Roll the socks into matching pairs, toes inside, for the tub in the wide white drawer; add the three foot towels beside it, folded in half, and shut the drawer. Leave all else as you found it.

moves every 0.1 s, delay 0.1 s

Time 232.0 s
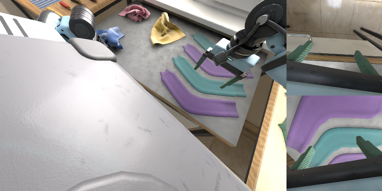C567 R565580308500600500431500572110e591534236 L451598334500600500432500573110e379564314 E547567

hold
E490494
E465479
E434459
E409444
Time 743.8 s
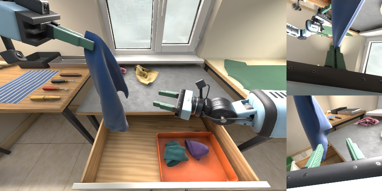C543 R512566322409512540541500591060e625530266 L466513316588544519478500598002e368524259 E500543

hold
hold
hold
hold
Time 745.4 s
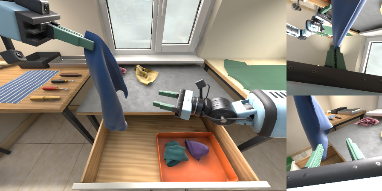C543 R512566322409512540541500591060e625530266 L466513316588544519478500598002e368524259 E500543

hold
hold
hold
hold
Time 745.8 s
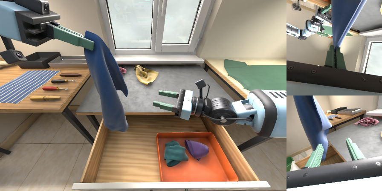C543 R512566322409512540541500591060e625530266 L466513316588544519478500598002e368524259 E500543

hold
hold
hold
hold
R496498499500502500500
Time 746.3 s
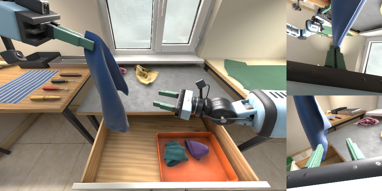C543 R512566322409512540541500591060e625530266 L466513316588544519478500598002e368524259 E500543

R492497498500504500500
R487497496500505500500e488486510 Le500500500
R484497496500507500497e483481514
R482496496500510501500e476480518
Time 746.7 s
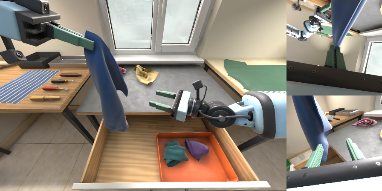C543 R507564320412512546546500589060e622527269 L466513316588544519478500598002e368524260 E500543

R480495495500511500500e474483519
R480496494500511500500e474490519
R480495495501511500500e471493520
R480497495500511500500
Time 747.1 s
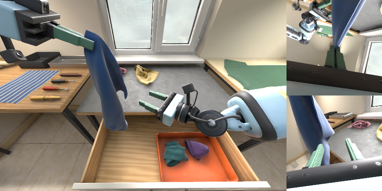C543 R499562318420511559560500580057e612520277 L466513316588544519478500598002e368524260 E500543

R479495494500510500497
R481495494500509500497
R484496495500509500500
R487497496501507501500
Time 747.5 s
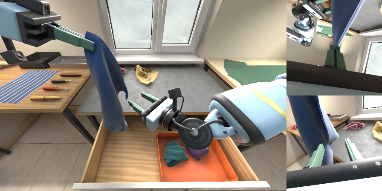C543 R490561316430511570571500571054e597517285 L466513316588544519478500598002e368524259 E500543

R491498497501505501500
R496499499
hold
hold
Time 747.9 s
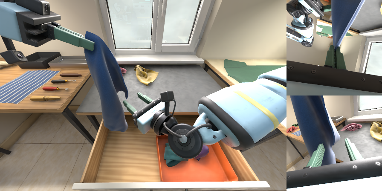C543 R487560315434510575575500566054e589517288 L466513316588544519478500598002e368524259 E500543

hold
hold
hold
hold
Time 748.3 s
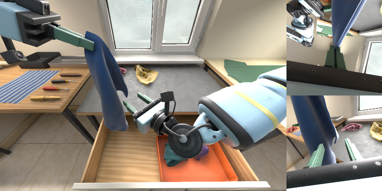C543 R487560315434510575575500566054e589517288 L466513316588544519478500598002e368524259 E500543

hold
hold
hold
hold
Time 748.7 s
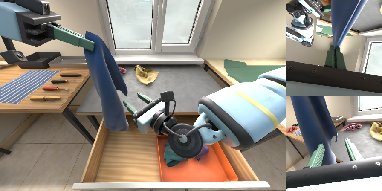C543 R487560315434510575575500566054e589517288 L466513316588544519478500598002e368524259 E500543

hold
hold
hold
hold
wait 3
